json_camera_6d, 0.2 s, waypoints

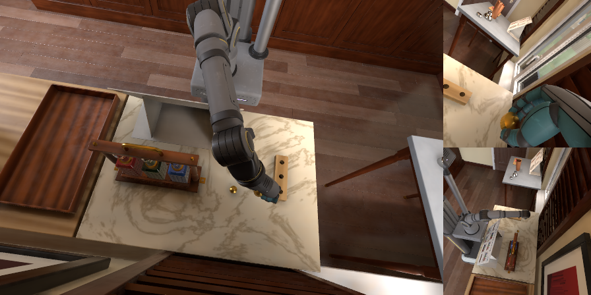R 100 115 540, -9 39 92, 86 50 -13, 21, tips 14 21 104, 20 55 105, 5 54 105. Base. Camera 802, 8 -39 -92
{"arm": {"position": [0.100, 0.115, 0.540], "rotation": [0.509, -0.772, 0.380, 0.856, 0.502, -0.127], "gripper": 0.021, "thumb": [0.014, 0.021, 0.104], "index": [0.020, 0.055, 0.105], "middle": [0.005, 0.054, 0.105]}, "base": [0.000, 0.000, 0.000]}

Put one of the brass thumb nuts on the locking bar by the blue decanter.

{"arm": {"position": [0.024, 0.071, 0.535], "rotation": [0.209, -0.895, 0.393, 0.975, 0.224, -0.006], "gripper": 0.006, "thumb": [0.015, 0.032, 0.102], "index": [0.019, 0.049, 0.104], "middle": [0.005, 0.050, 0.103]}, "base": [0.000, 0.000, 0.000]}
